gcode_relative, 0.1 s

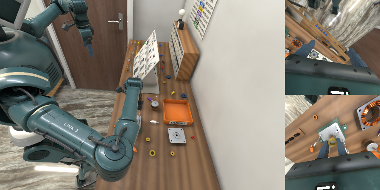R 400 -244 92, 0 1 -100, 75 66 1, 26. L 317 155 275, 0 0 -100, 0 100 0, 110. Base. Camera 200 -618 687, 38 58 -72, 87 -49 7

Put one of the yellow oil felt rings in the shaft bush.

T1 G91 G1 X0.0 Y0.2 Z-1.2 A0.0 B0.0 C0.0 S15.7
